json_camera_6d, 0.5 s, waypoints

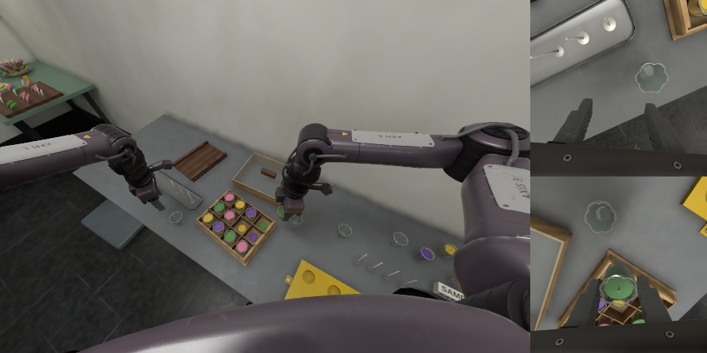R 63 112 623, -14 61 78, 5 79 -62, 40. L -382 86 691, 0 62 79, 45 70 -55, 58. Base. Head -9 52. Camera 1567, 0 -62 -79
{"right": {"position": [0.063, 0.112, 0.623], "rotation": [0.989, 0.051, 0.138, 0.045, 0.787, -0.615], "gripper": 0.040}, "left": {"position": [-0.382, 0.086, 0.691], "rotation": [0.891, -0.358, 0.278, 0.453, 0.699, -0.553], "gripper": 0.058}, "base": [0.000, 0.000, 0.000], "head": [-0.153, 0.901]}

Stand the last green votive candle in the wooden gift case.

{"right": {"position": [-0.012, 0.125, 0.660], "rotation": [0.981, -0.008, 0.192, 0.126, 0.779, -0.614], "gripper": 0.035}, "left": {"position": [-0.383, 0.087, 0.691], "rotation": [0.891, -0.359, 0.277, 0.453, 0.699, -0.553], "gripper": 0.058}, "base": [0.000, 0.000, 0.000], "head": [-0.151, 0.900]}
